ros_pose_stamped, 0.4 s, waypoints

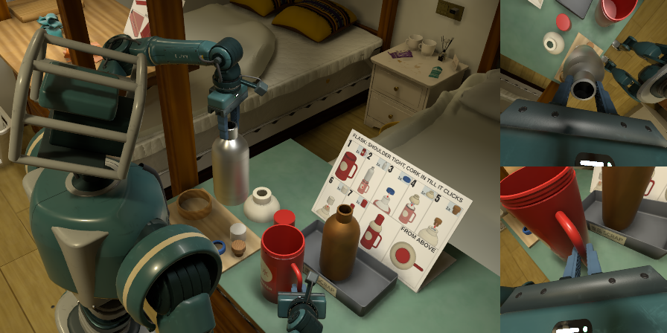R 405 -185 108, 58 64 -50, 75 -67 0, 12. L 428 119 429, 0 -1 -100, -94 -35 0, 41. Base. Camera -194 -727 1156, 49 60 -63, 77 -63 0
right_pose: {position: {x: 0.4051, y: -0.1848, z: 0.1084}, orientation: {x: -0.791, y: -0.355, z: -0.455, w: 0.203}}
right_gripper: {position: 0.0124}
left_pose: {position: {x: 0.4278, y: 0.1194, z: 0.4293}, orientation: {x: 0.820, y: -0.572, z: 0.003, w: 0.004}}
left_gripper: {position: 0.0410}
base: {forward: 0.0000, left: 0.0000, turn_left: 0.000}

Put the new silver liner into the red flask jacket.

right_pose: {position: {x: 0.4051, y: -0.1850, z: 0.1077}, orientation: {x: -0.791, y: -0.356, z: -0.455, w: 0.200}}
right_gripper: {position: 0.0000}
left_pose: {position: {x: 0.4304, y: -0.0239, z: 0.4606}, orientation: {x: 0.820, y: -0.573, z: 0.005, w: 0.003}}
left_gripper: {position: 0.0311}
base: {forward: 0.0000, left: 0.0001, turn_left: 0.000}
